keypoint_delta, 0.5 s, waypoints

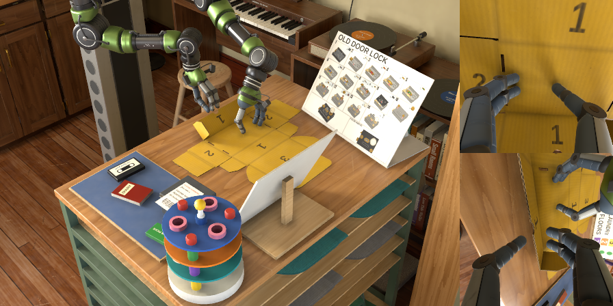R -109 1091 1722, 42 79 -44, 52 -61 -60, 31, tips 0 -25 145, 12 24 147, -12 23 147. L 26 1140 1672, 1 100 -1, -72 0 -69, 51, tips 0 34 146, 12 -35 147, -12 -33 147. Base. Camera 1160, -2 60 80, 100 4 0

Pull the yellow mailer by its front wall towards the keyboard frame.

R518532485504497496502501505t500500500i500500500m500500500 L499516507493499496503499505t500500501i500500500m500487503 B500500500
